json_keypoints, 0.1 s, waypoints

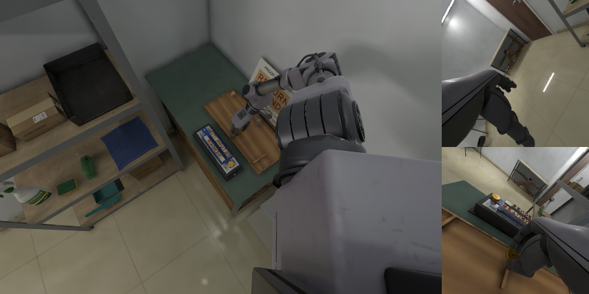R 130 -556 852, 0 0 -100, 79 61 0, 21, tips 15 28 124, 22 64 125, 5 63 125, -11 40 60, -27 38 55. L 276 280 932, -1 34 -94, -92 -37 -12, 96, tips 15 12 123, 26 -105 124, 5 -106 125, -16 -106 122, -40 -102 103. Base. Head -83 66. Camera 167 -59 1751, 5 -41 -91, -99 -12 0
{"right": {"points": [130.0, -556.9, 972.2, 113.9, -568.8, 852.1, 146.3, -543.9, 852.3], "thumb": [15.2, 27.5, 124.2], "index": [22.0, 63.9, 125.1], "middle": [5.0, 62.9, 125.4], "ring": [-11.4, 40.0, 59.8], "little": [-27.2, 37.8, 54.6]}, "left": {"points": [276.9, 239.5, 1045.4, 222.5, 258.6, 925.3, 329.4, 301.3, 939.6], "thumb": [15.1, 12.0, 123.1], "index": [25.9, -105.4, 124.4], "middle": [5.0, -106.2, 125.3], "ring": [-16.1, -106.2, 121.7], "little": [-39.7, -102.0, 103.2]}, "base": [0.0, 0.0, 0.000], "head": [-1.449, 1.151]}

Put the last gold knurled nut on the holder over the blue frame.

{"right": {"points": [210.6, -550.8, 991.2, 203.8, -560.6, 871.1, 218.4, -538.7, 871.3], "thumb": [16.1, 40.4, 121.1], "index": [22.1, 59.2, 124.3], "middle": [5.0, 56.6, 123.4], "ring": [-11.5, 41.2, 57.3], "little": [-27.2, 38.3, 52.8]}, "left": {"points": [277.2, 240.0, 1044.8, 222.8, 259.3, 924.6, 329.7, 302.0, 939.1], "thumb": [15.0, 12.0, 123.1], "ring": [-16.1, -106.4, 121.7]}, "base": [0.2, 0.1, 0.000], "head": [-1.442, 1.150]}
